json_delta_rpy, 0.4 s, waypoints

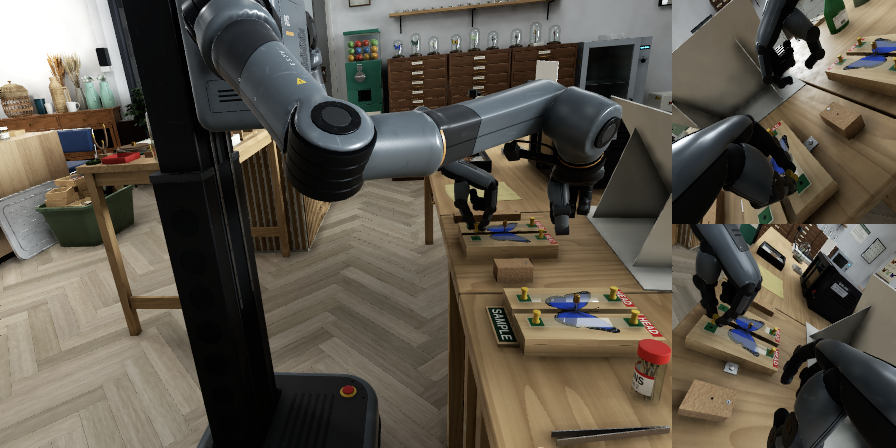R 580 -149 95, 1 0 -100, 34 94 0, 16, tips 17 24 108, 26 69 109, 6 43 74, -13 40 66. L 465 -26 63, 5 -4 -100, -99 15 -6, 0, tips 16 -37 124, 24 -55 125, 6 -44 69, -13 -41 62. Base. Camera 323 -887 395, -16 92 -35, 99 13 -8

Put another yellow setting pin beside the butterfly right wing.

{"right": {"position": {"x": -0.1, "y": -0.2, "z": -0.4}, "thumb": {"thumb_x": 0.0, "thumb_y": 0.1, "thumb_z": 0.0}, "index": {"index_x": 0.2, "index_y": 0.0, "index_z": 0.0}, "middle": {"middle_x": 0.0, "middle_y": 0.0, "middle_z": -0.2}, "ring": {"ring_x": -0.2, "ring_y": -0.3, "ring_z": 0.1}}, "left": {"position": {"x": -0.7, "y": 0.7, "z": -2.3}, "rotation": {"roll": 0.0, "pitch": 0.0, "yaw": -0.2}, "thumb": {"thumb_x": 1.1, "thumb_y": -4.0, "thumb_z": -1.1}, "index": {"index_x": 0.0, "index_y": 4.7, "index_z": -1.9}, "middle": {"middle_x": 0.0, "middle_y": 0.0, "middle_z": 0.8}, "ring": {"ring_x": 0.0, "ring_y": 0.0, "ring_z": -0.1}}}
